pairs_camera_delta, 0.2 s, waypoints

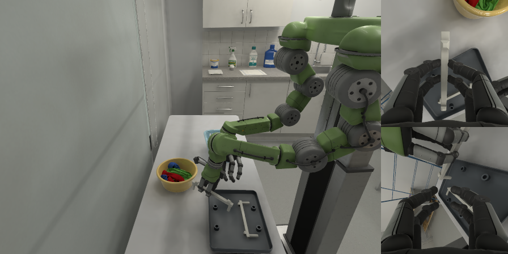R 185 224 989, -5 84 -54, -34 50 80, 24, tips 18 -20 147, 18 20 147, -18 20 146, -18 -20 146. L 72 268 950, -15 82 55, 55 -40 74, 7, tips 18 11 145, 18 -12 146, -18 -12 146, -18 11 146. Base. Camera 821, -2 -89 -45

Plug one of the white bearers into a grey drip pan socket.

R: position x=+1 y=-2 z=+8 rotation rx=+5.6 ry=-8.3 rz=+2.8 grip=+1 index index_x=+0 index_y=+0 index_z=+0 middle middle_x=+0 middle_y=+0 middle_z=+0 ring ring_x=+0 ring_y=+0 ring_z=+0 | L: position x=-26 y=+27 z=-40 rotation rx=-18.9 ry=+9.4 rz=+17.6 grip=-7 thumb thumb_x=+0 thumb_y=-34 thumb_z=-23 index index_x=+0 index_y=+48 index_z=-40 middle middle_x=+0 middle_y=+48 middle_z=-40 ring ring_x=+0 ring_y=-47 ring_z=-39 | base forward=+0 left=+0 turn_left=+0.0
